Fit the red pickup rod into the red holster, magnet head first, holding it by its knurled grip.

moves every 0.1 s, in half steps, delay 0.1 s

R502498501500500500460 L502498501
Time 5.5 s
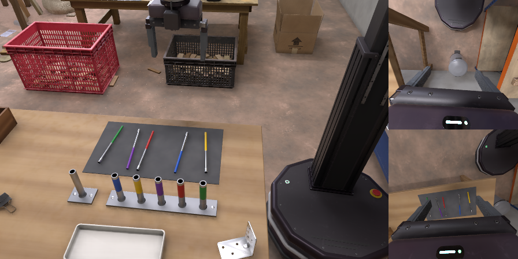C542 R484594419500600500598500481110e517464453 L610602330500600500598500481110e674571390

R494504495499502502460
R483512483497504503460
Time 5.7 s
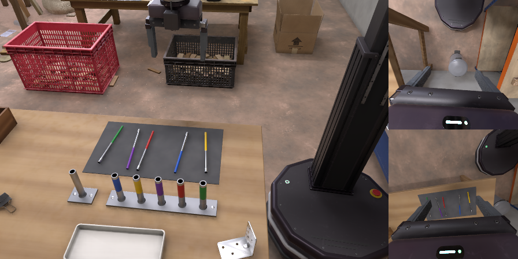C542 R484594418500600500598500481110e517464453 L610602330500600500598500481110e674571390

R470530470497504503500
R459552461497502503460
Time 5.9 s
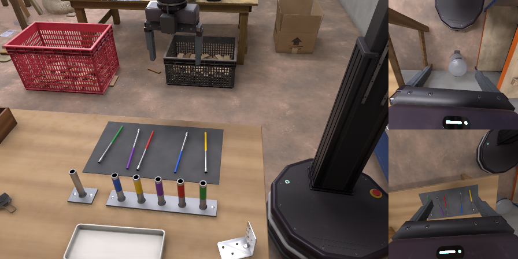C542 R482596416499600499598501479094e516466452 L610602330500600500598500481110e674570390

R456568459499502502460 L502500501
R458572460499500502460
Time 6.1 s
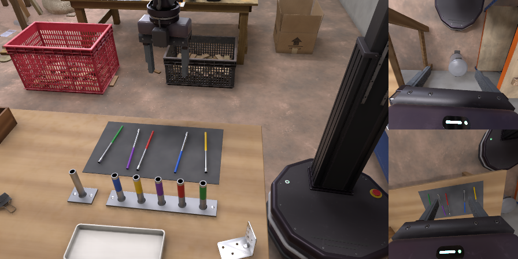C542 R477603411499600498598501478065e512473450 L610602330500600500598500481110e674570390

R464574465500498503466
R467576468502496501500
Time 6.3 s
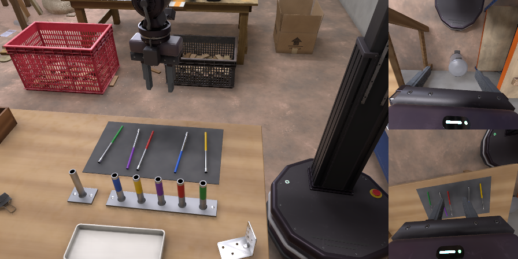C542 R472612407499600498598501478037e508483447 L610602330500600500598500481110e674571390

R470574473501494498500
R477568478
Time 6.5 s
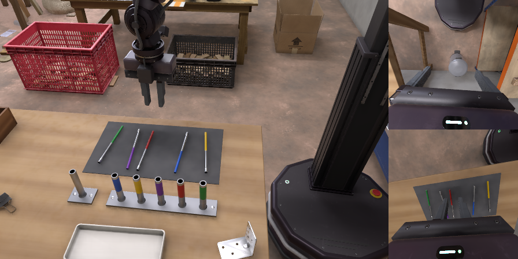C542 R467623402499600499598500481024e505500443 L610602330500600500598500481110e674571390

R483556483502496501500
R489542488
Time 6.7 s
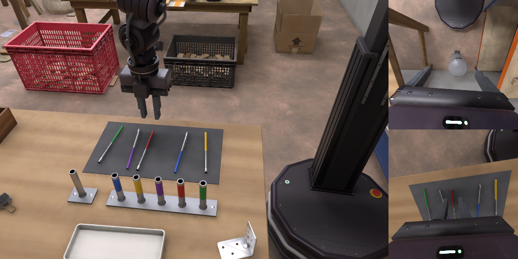C542 R465628401500600499598500482024e505505442 L610602330500600500598500481110e674571390

R495524493500498500500
hold
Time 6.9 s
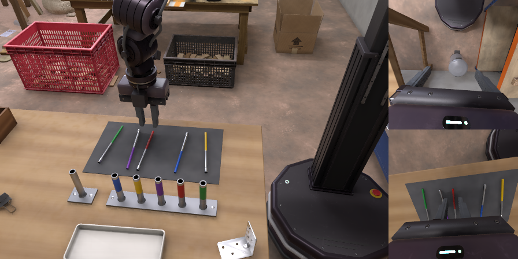C542 R464633399500600500599500483024e506514439 L610602330500600500598500481110e674571390

R503498503
L503498503
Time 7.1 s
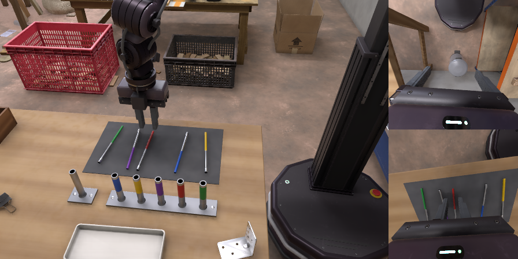C542 R464633399500600500599500483024e506514439 L610602330500600500598500481110e674571390

hold
hold
hold
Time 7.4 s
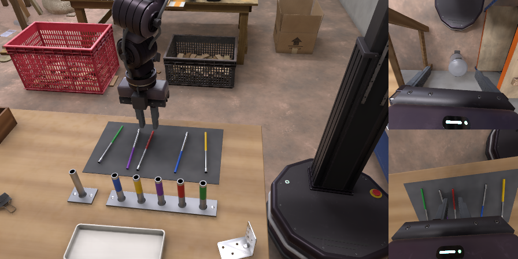C542 R464633399500600500599500483024e506514439 L610602330500600500598500481110e674571390

R505494504
hold
hold
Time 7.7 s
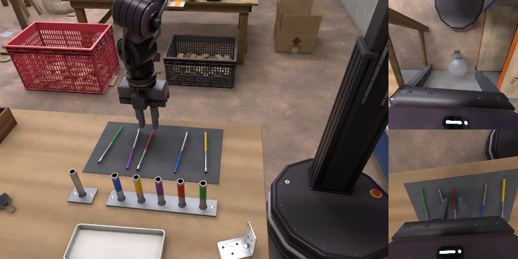C542 R464633399500600500599500483024e506513439 L610602330500600500598500481110e674571390

hold
R504518501
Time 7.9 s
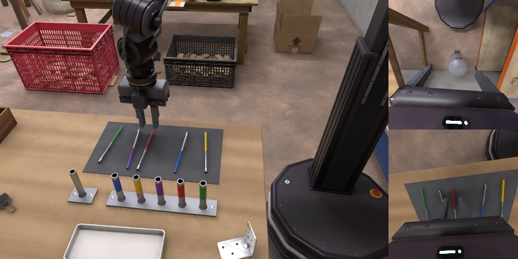C542 R464632400500600500599500483024e506513439 L610602330500600500598500481110e674571390

R503538500
R503540500
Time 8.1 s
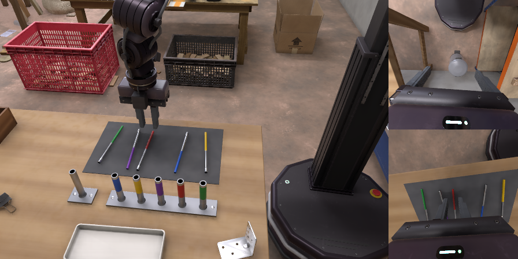C542 R464635400500600500599500483024e507517438 L610602330500600500598500481110e674571390

R503530503502502501500
R503520503
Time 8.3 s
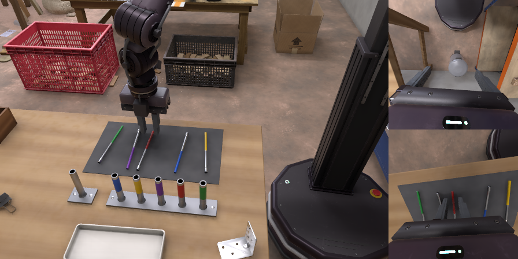C542 R464639399500600500599500483024e507519437 L610602330500600500598500481110e674571390

R503512503500500500500
R504506501
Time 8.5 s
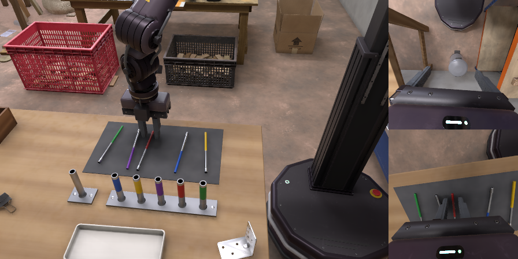C542 R464642399500600500598500482024e508523435 L610602330500600500598500481110e674571390

hold
hold
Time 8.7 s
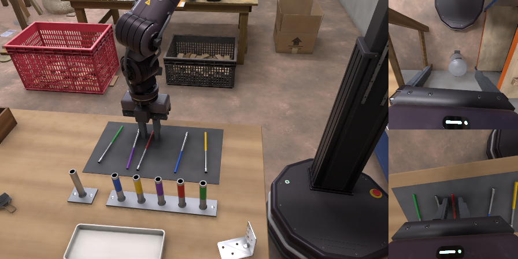C542 R464643400500600500598500482024e508523435 L610602330500600500598500481110e674571390

R503498503500500500476
hold
hold
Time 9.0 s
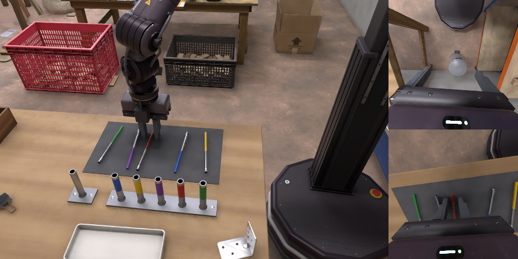C542 R464643400500600500598500482024e508523435 L610602330500600500598500481110e674571390

hold
R504498501
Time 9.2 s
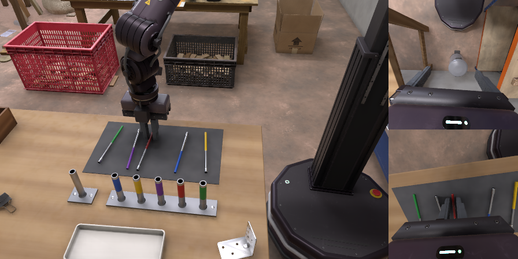C542 R464643400500600500598500482007e508523435 L610602330500600500598500481110e674571390

hold
R503492500
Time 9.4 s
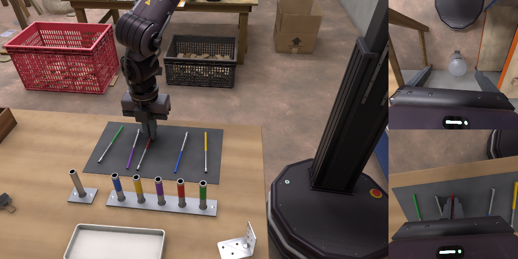C542 R464643400500600500598500482004e508523435 L610602330500600500598500481110e674571390

R504480501
R503462503
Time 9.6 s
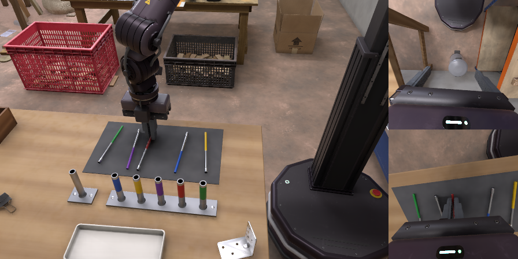C542 R464642399500600500598500482004e508523435 L610602330500600500598500481110e674571390

R502442504
R502438504
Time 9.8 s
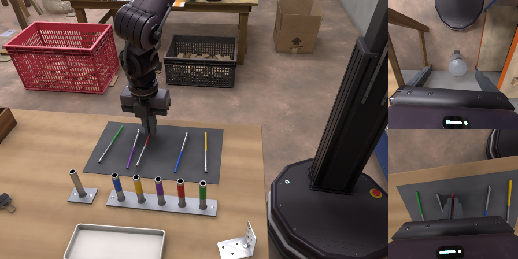C542 R464637399500600500598500482004e507519437 L610602330500600500598500481110e674571390

R502446504
R503464503
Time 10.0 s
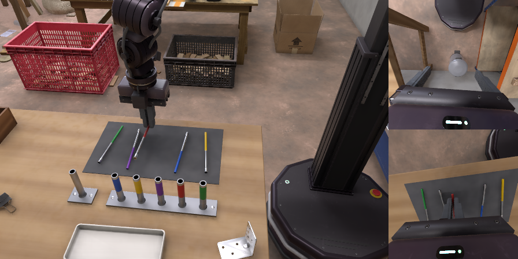C542 R464630400500600500598500482004e506511440 L610602330500600500598500481110e674571390

hold
R504496501
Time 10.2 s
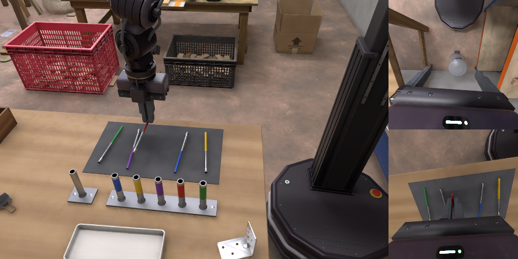C542 R464628400500600500598500482004e506510440 L610602330500600500598500481110e674571390

hold
R502496501
R503492500497492503500
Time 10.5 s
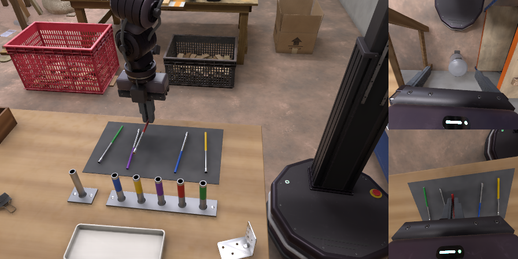C542 R464628399500600500598500482004e506510440 L610602330500600500598500481110e674571390

R506486492492482504500
R510480485488468505500
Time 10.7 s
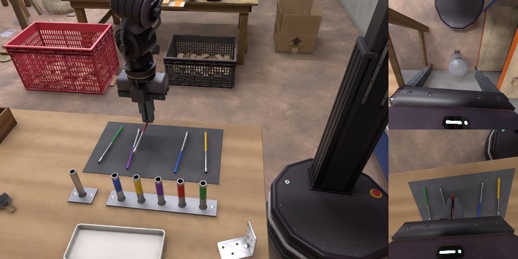C542 R464627399500600500599500485004e506509440 L610602330500600500598500481110e674571390

R512474476484452510500
R513470472480446515500
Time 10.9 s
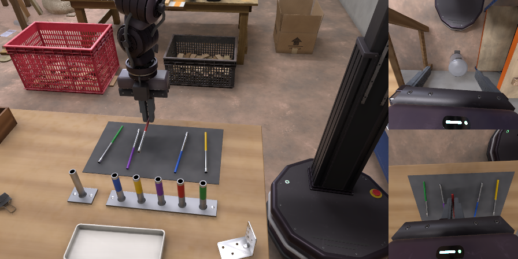C542 R465625397497600494600503501004e505502442 L610602330500600500598500481110e674571390

R514470470479444516500
R515470469480444518500
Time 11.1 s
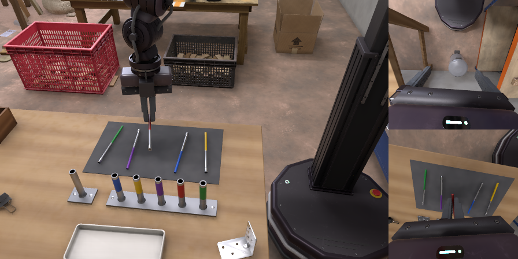C542 R466623394495599487598507516004e505499443 L610602330500600500598500481110e674571390

R515470469479444519500
R514470470479446522500
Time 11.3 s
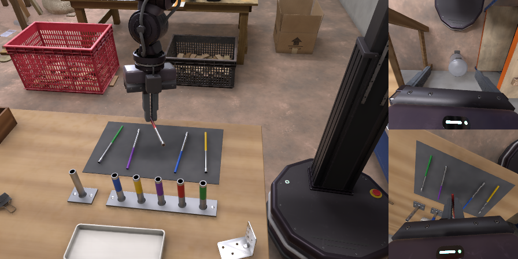C542 R467620390492597479592516536004e506494444 L610602330500600500598500481110e674571390

R514470467481446523500
R514470467481448526500
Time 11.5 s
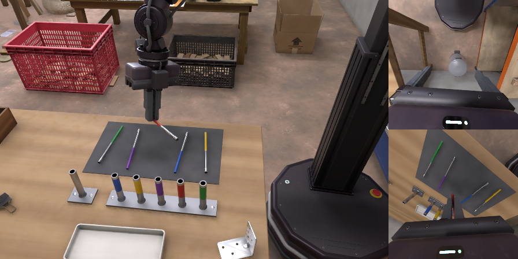C542 R469617387489595469581526553004e506490444 L610602330500600500598500481110e674571390

R515470469480448528500
R517470467480450530500
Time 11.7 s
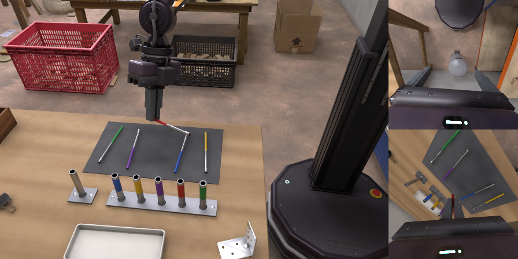C542 R470614383488591461565537566004e507487444 L610602330500600500598500481110e674571390

R517470467481452533500
R517470467479454535500
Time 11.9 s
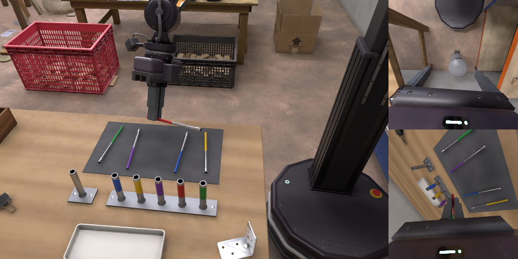C542 R472610378486585449542552575004e507484444 L610602330500600500598500481110e674571390

R515468469480454538500
R517468467480456540500
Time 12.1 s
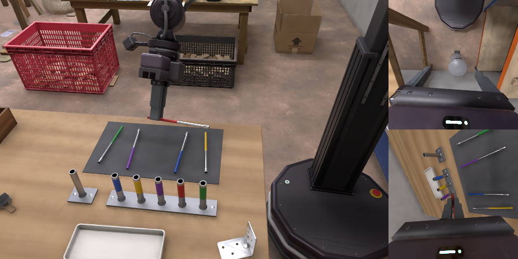C542 R473607376485580442526559576004e507484444 L610602330500600500598500481110e674571390

R517470467480460543500
R518470466479462545500
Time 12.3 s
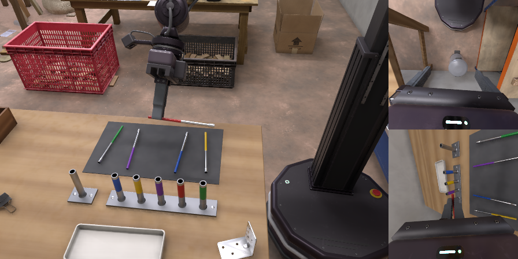C542 R475604372483573434504567574004e507484444 L610602330500600500598500481110e674571390

R518468466479464548500
R515468466481468549500
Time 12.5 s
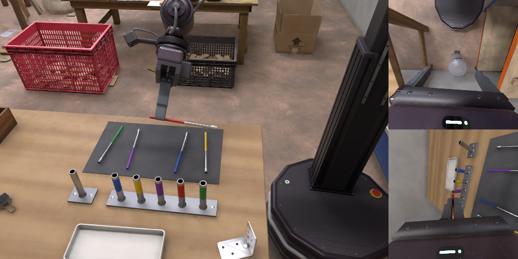C542 R477600367482563424476572565004e507487444 L610602330500600500598500481110e674571390

R518470466481472552500
R518470466480476553500
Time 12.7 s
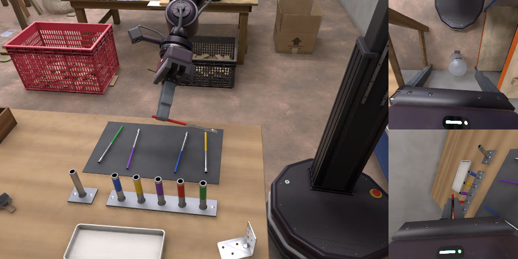C542 R478598364480556419460571559004e506488444 L610602330500600500598500481110e674571390

R518468466480480556500
R517468467482482557500
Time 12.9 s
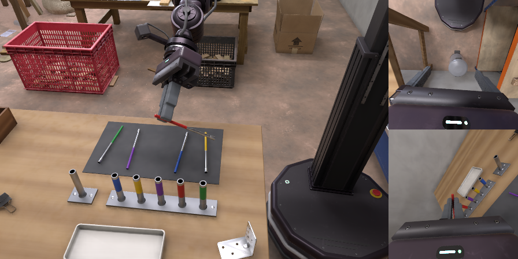C542 R480594359477543412437562547004e506495444 L610602330500600500598500481110e674571390

R517468467483486559500
R517470467485492560500
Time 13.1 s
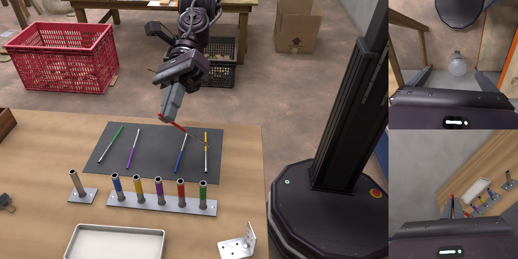C542 R481591356475534409426553540004e506497444 L610602330500600500598500481110e674571390

R518470466483498561500
R517472470484500557500
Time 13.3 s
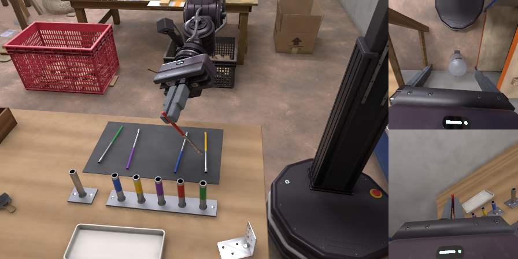C542 R483588352472523407414537535004e506503444 L610602330500600500598500481110e674571390

R513476475488504550500
R512482479492504538500
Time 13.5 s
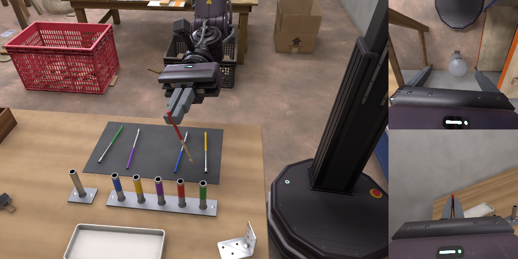C542 R484585349468511406408520533004e506510444 L610602330500600500598500481110e674571390

R511488486496504527500
R507496495497504516500
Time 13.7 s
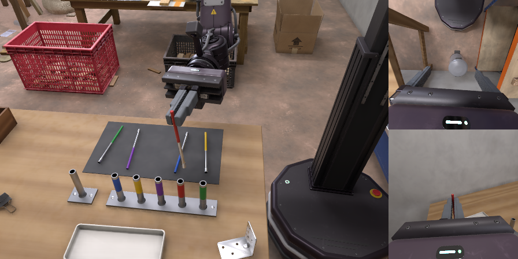C542 R485584346466503406406507534004e507515443 L610602330500600500598500481110e674571390

R503506500498502506500
R502510501
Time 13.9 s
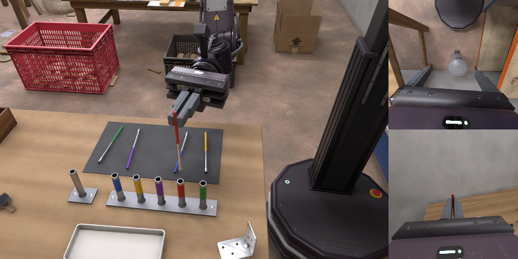C542 R486584345464499407407500536004e508519443 L610602330500600500598500481110e674571390

R504510501
R504506501
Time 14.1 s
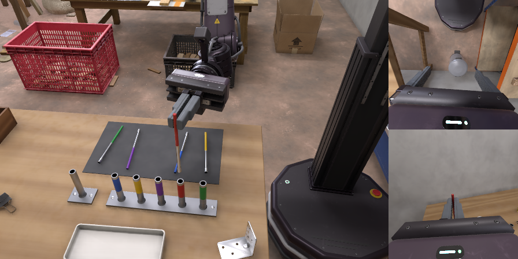C542 R486585345464499407407500536004e508520443 L610602330500600500598500481110e674571390

hold
R502500501
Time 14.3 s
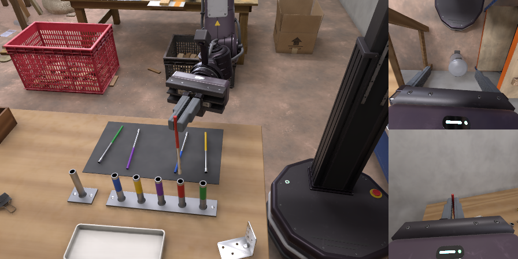C542 R486586345464499407407500536004e508521443 L610602330500600500598500481110e674571390

hold
hold
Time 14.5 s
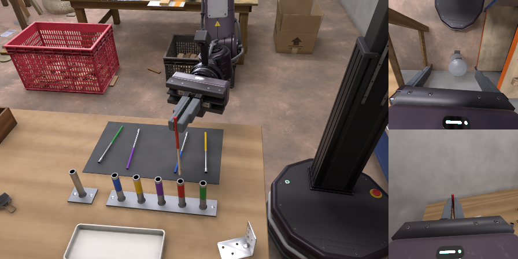C542 R486586345464499407407500536004e508521443 L610602330500600500598500481110e674571390

hold
R503500503502500501500
R503504503
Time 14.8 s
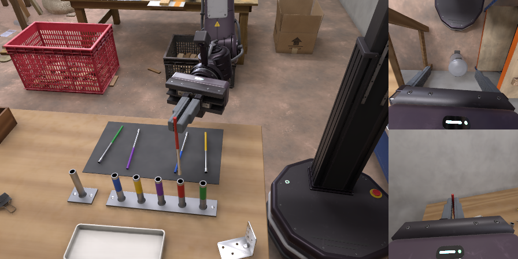C542 R486586345464499407407500536004e508521443 L610602330500600500598500481110e674571390

R503506503
R503508503
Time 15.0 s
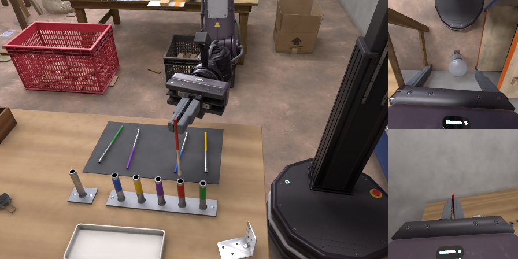C542 R486587345464499407407500536004e508521443 L610602330500600500598500481110e674571390

R503508503
R503508503
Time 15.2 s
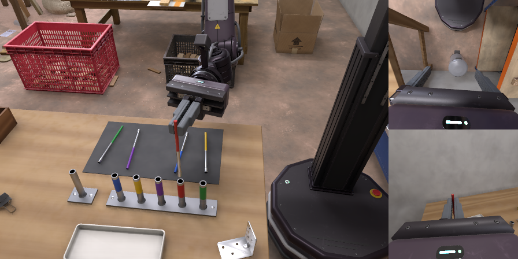C542 R486588345464499407407500536004e509522443 L610602330500600500598500481110e674571390

R503508503
R502508501
